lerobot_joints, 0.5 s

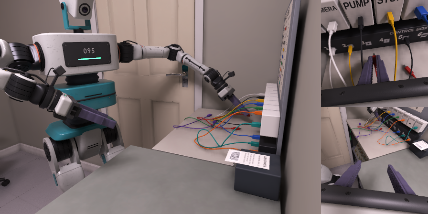R joints 125 58 -147 125 -10 17 -91, 400 -81 966, 18 82 -54, 98 -21 0, 80. L joints 82 82 -106 86 53 -29 51, 559 606 860, 67 24 -71, 34 -94 0, 11. Torso joints 354. Base. Camera 1013 -391 1193, -71 64 -27, 68 73 -4
{"right_j1.pos": 124.8, "right_j2.pos": 58.4, "right_j3.pos": -147.0, "right_j4.pos": 125.1, "right_j5.pos": -10.2, "right_j6.pos": 16.9, "right_j7.pos": -90.7, "right_grip.pos": 62, "left_j1.pos": 81.8, "left_j2.pos": 81.8, "left_j3.pos": -105.8, "left_j4.pos": 86.2, "left_j5.pos": 53.3, "left_j6.pos": -28.8, "left_j7.pos": 51.2, "left_grip.pos": 9, "t1.pos": 353.8, "forward.pos": 0.0, "left.pos": 0.0, "turn_left.pos": 0.0}

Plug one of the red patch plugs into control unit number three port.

{"right_j1.pos": 124.8, "right_j2.pos": 58.5, "right_j3.pos": -147.1, "right_j4.pos": 125.1, "right_j5.pos": -10.2, "right_j6.pos": 17.0, "right_j7.pos": -90.7, "right_grip.pos": 62, "left_j1.pos": 85.3, "left_j2.pos": 74.4, "left_j3.pos": -112.1, "left_j4.pos": 71.8, "left_j5.pos": 68.1, "left_j6.pos": -23.0, "left_j7.pos": 38.9, "left_grip.pos": 0, "t1.pos": 353.5, "forward.pos": 0.0, "left.pos": 0.0, "turn_left.pos": 0.0}
